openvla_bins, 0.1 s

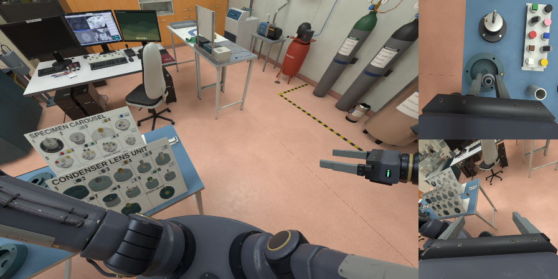R 361 54 425, -60 -6 80, 79 -20 58, 110. L -760 396 482, -30 72 63, -45 -69 57, 29. Base. Camera 726, 0 -64 -77

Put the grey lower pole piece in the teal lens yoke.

128 128 128 128 128 128 255 127 135 134 128 127 128 0 128 128 128
